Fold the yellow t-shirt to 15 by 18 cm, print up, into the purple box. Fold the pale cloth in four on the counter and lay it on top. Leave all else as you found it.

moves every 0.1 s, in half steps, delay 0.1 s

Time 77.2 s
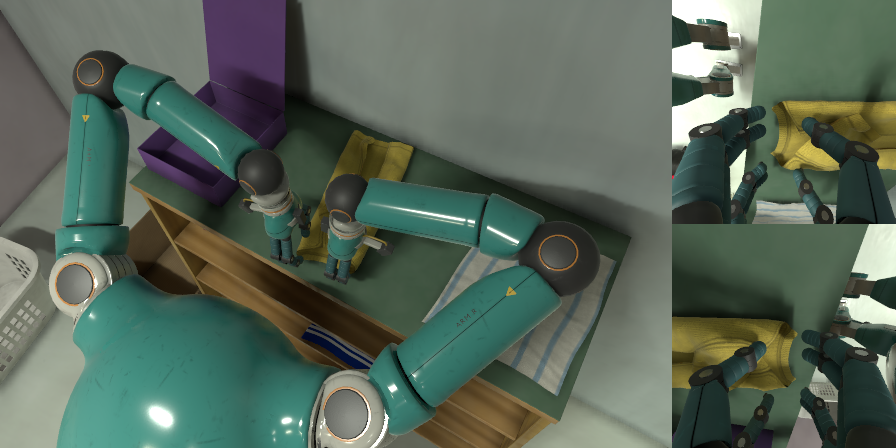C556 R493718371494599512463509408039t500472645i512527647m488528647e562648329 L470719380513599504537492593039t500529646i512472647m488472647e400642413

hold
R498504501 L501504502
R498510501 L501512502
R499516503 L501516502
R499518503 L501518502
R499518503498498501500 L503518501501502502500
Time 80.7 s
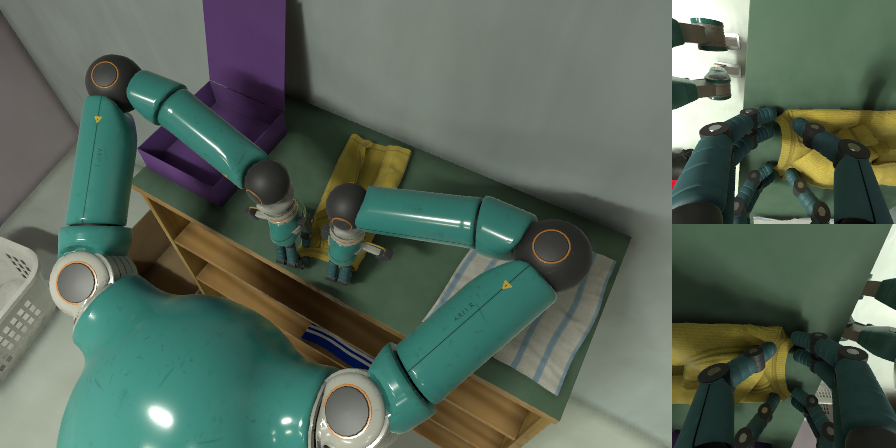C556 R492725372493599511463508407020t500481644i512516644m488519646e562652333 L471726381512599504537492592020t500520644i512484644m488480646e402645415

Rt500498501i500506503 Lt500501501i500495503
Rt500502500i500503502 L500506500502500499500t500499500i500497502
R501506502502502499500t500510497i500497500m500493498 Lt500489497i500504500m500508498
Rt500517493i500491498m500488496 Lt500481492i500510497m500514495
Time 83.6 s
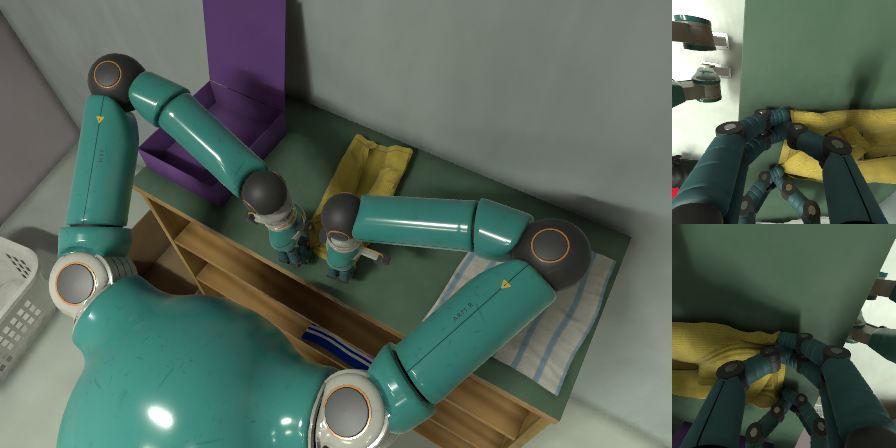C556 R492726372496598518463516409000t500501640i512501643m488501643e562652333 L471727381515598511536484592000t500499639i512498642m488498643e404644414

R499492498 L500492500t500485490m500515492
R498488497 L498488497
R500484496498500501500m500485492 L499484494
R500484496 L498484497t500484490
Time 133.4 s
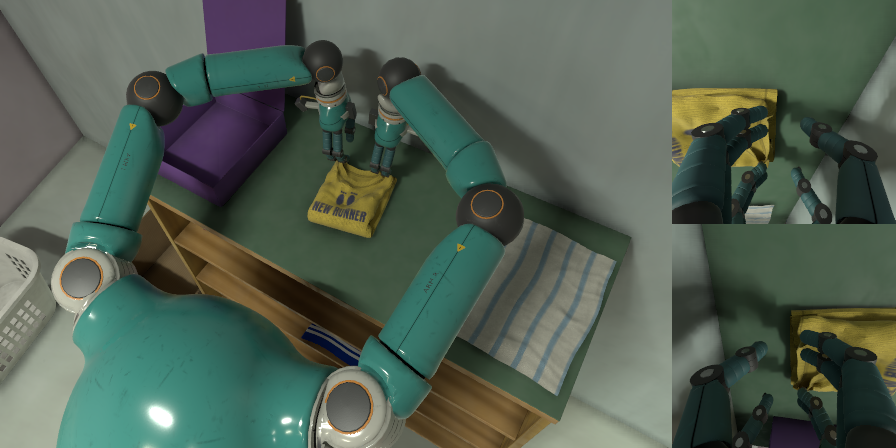C556 R514713428493599510463507407038t500472645i512527646m488527646e547659353 L492714438512599503537493593038t500528646i512473647m488473647e413656418

R489486476 L490488474e482484496
R488490470t500497500i500503500m500502500 L488490470t500503500i500497500m500497500e479482496
R484492463t500498500m500502500 L484492463502500499500t500502500
R481492458502500499500t500497500i500503500m500503500 L481494458t500503500i500497500m500497500
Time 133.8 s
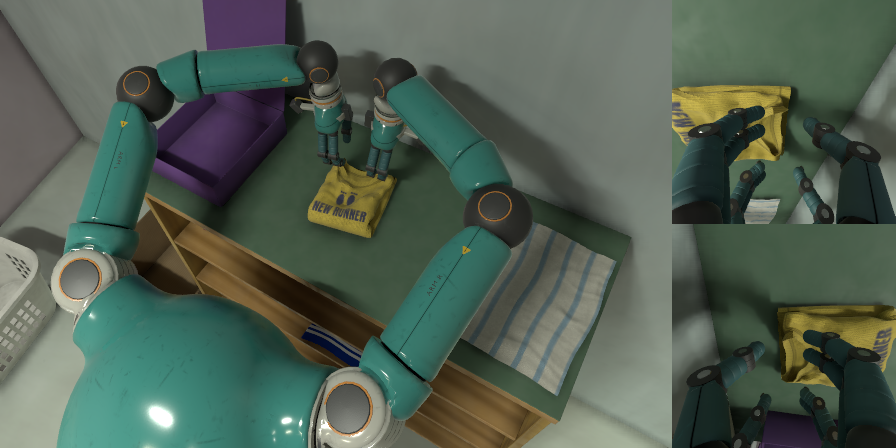C556 R512710423493599510463507407044t500469645i512530646m488530647e550656349 L490711432512599503537492593044t500531646i512470647m488470647e409652417

R479494454 L479494454
R480494452t500497500i500503500m500503500 L479494450t500503500i500497500m500497500
R480496452501500502500t500498500e518484471 L481496449500500500500t500502500m500498500
R480498452m500502500 L481498449m500498500
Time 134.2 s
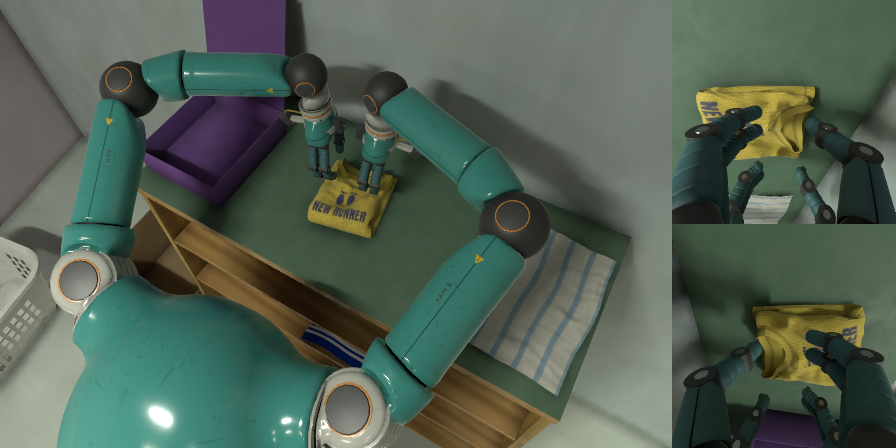C556 R508709414494599511463508408048t500467645i512532646m488532647e553655345 L486710423513599504537491592048t500533646i512468647m488468647e405650417

R481498453500500500500 L481500453t500501500
R481502458 L480502456500500500500
R483504461500500500500 L482504460
R484508463 L485508460
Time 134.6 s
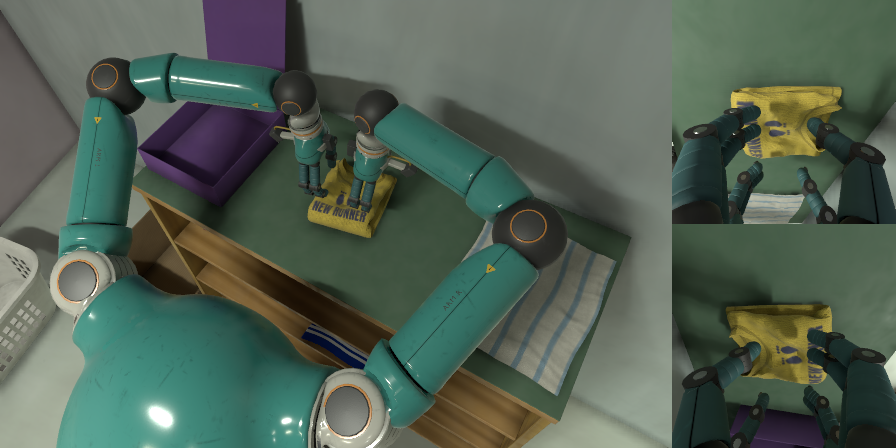C556 R504709404494599512463509408051t500465645i512533646m488534646e556652340 L482710413513599505537491592051t500535646i512466647m488466647e401648416

R485510465502498499500 L487510464502500499500
R486512467e506492485 L487512468e493490495
R488512470500500500500 L488512470
R488510475 L489512472
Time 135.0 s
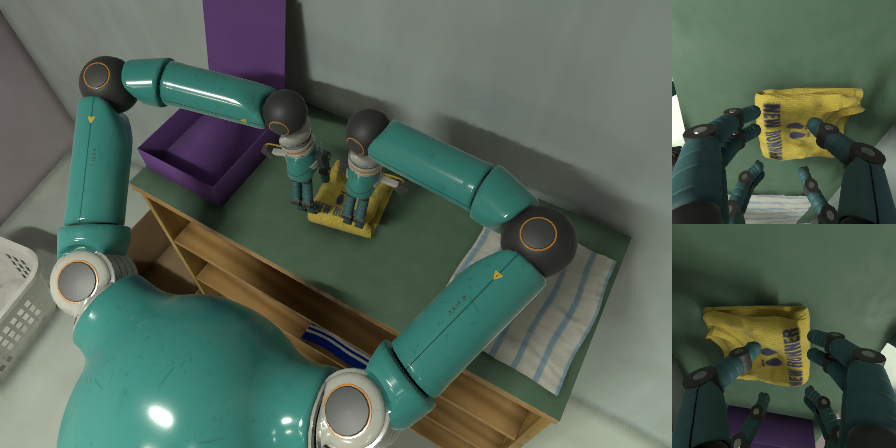C556 R500711396494599514463510408051t500465645i512533646m488534646e559651336 L479712404514599506537489592051t500535646i512466647m488466647e398646415

R491510480 L493510479
R493508483500500500500 L494508485
R497504490 L495504491
hold
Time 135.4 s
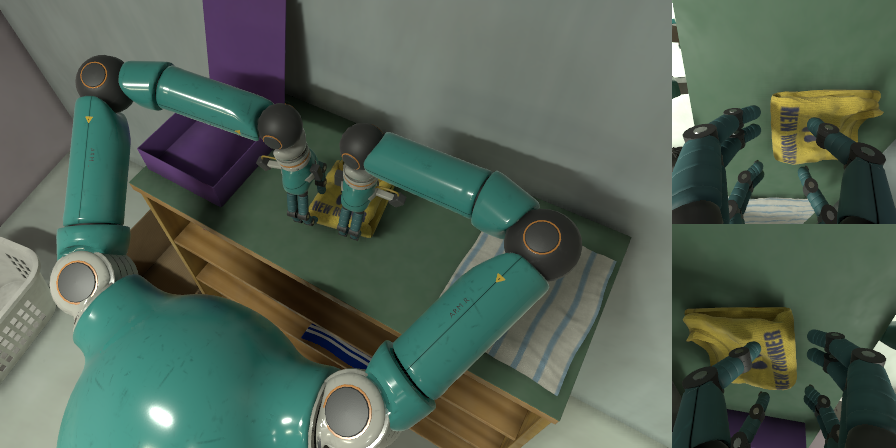C556 R499713392494599513463510408051t500465645i512533646m488534646e559651336 L477714400514599506537489592051t500535646i512466647m488466647e398646415

hold
L500500500
R500502500 L500502500
R498510501 L502510499
R499520503 L503518501
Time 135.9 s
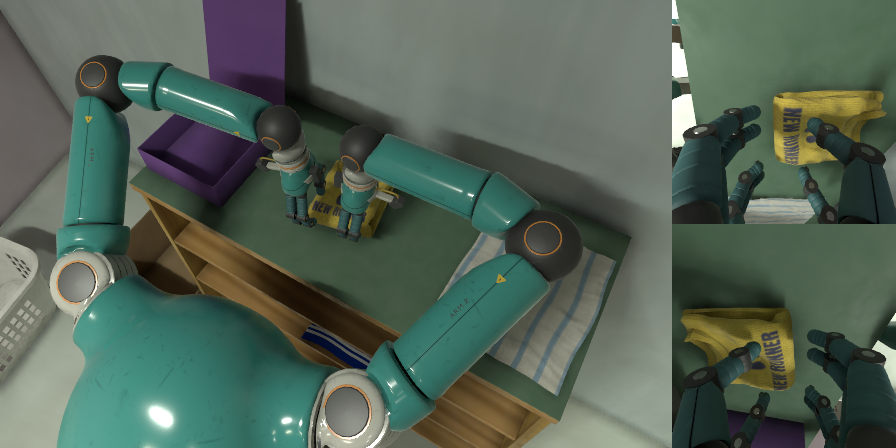C556 R499713392494599513463510408051t500465645i512533646m488534646e559651336 L477714400514599506537489592051t500535646i512466647m488466647e398646416

R499524503498500501500 L503522501
R499522503 L503524501
R499522503 L503524501498500501500
R499522503 L501522502
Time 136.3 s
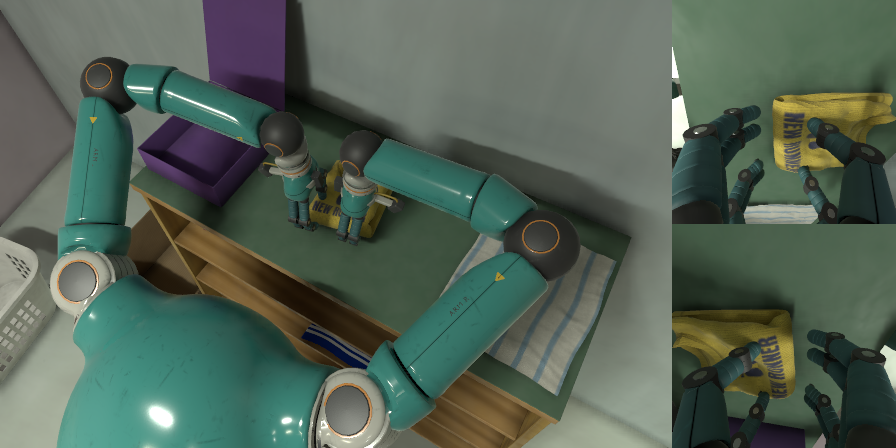C556 R498718392494599513463509408051t500465645i512533646m488534646e560654337 L477719400513599506537490592051t500535646i512466647m488466647e399649417

R499522503 L502522503
R499522503498500501500 L501522502
R499522503 L503522501498500501500
R498522505 L503522501
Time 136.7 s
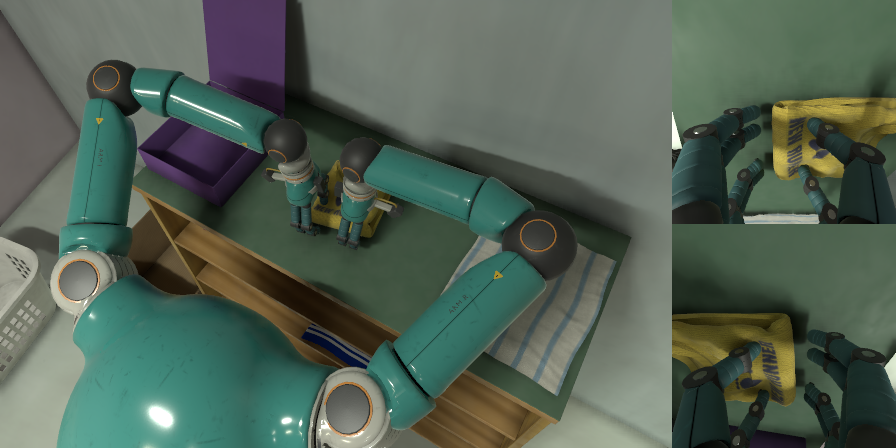C556 R498722393494599512463509407051t500465645i512533646m488534646e560656338 L478723400513599505537491592051t500535646i512466647m488466647e400650417

R497524504498500501500t500499500 L503522501
R499522503 L501522502
R501516502i500501501 L502518503498500501500
R501510502t500499501 L502512503i500498502
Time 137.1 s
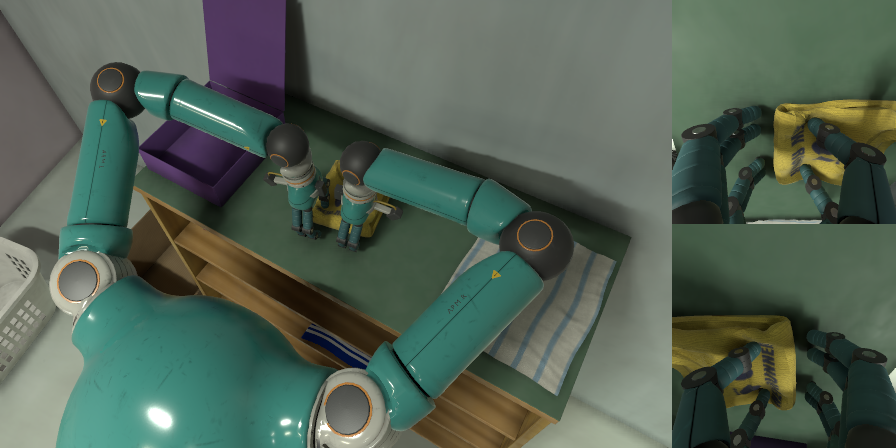C556 R498725393494599512463509408051t500465645i512533645m488534646e560657340 L478726400513599504537491592052t500536645i512468645m488466647e401652418

R501508502i500502502 L500508504
L499508503i500497502
R500508500 L501508502
R500508500t500498501i500502501 L501506502
R500506500
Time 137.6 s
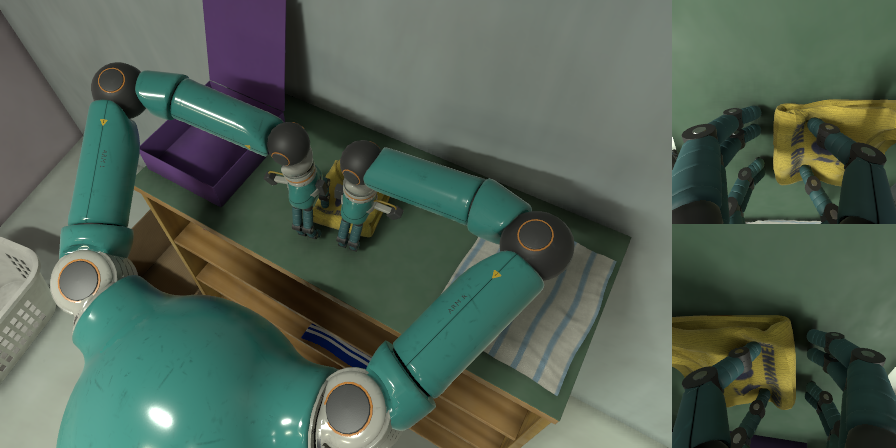C556 R498724393493599512463508408051t500465645i512533647m488534646e560657340 L478725400512599504537492593051t500535645i512467646m488466647e401652418

Ri500503501
hold
L498506501i500497501
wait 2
Rt500498500i500504500 Li500496501
hold
Rt500497500 Li500496502
hold
Rt500499500i500501500 Li500498501
R501506502t500506500i500496500m500496500 L501506502t500495499i500503499m500504499
R502508503t500513498i500490499m500490499 L500506504t500489498i500508498m500508498
